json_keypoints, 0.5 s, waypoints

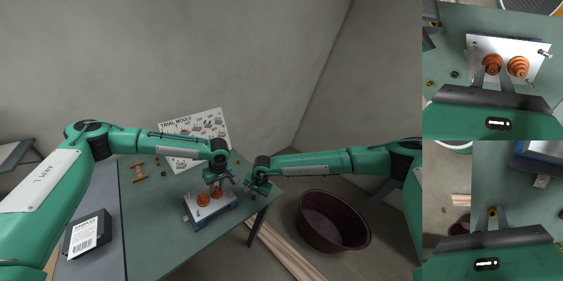R 529 -213 17, 0 -1 -100, 63 77 -1, 20. L 514 -29 116, 0 1 -100, -43 90 1, 33. Base. Camera 144 -2 639, 81 -1 -59, -1 -100 0
{"right": {"points": [528.8, -211.4, 136.9, 516.4, -228.0, 17.0, 541.6, -197.3, 16.7]}, "left": {"points": [513.5, -30.2, 235.7, 502.5, -5.0, 115.9, 525.7, -53.1, 115.5]}, "base": [0.0, 0.0, 0.000]}

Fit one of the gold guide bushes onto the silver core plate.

{"right": {"points": [528.5, -211.8, 163.7, 522.6, -220.3, 43.8, 535.3, -204.8, 43.7]}, "left": {"points": [520.4, 5.4, 282.4, 509.5, 30.4, 162.5, 532.7, -17.7, 162.2]}, "base": [0.2, -0.1, 0.001]}
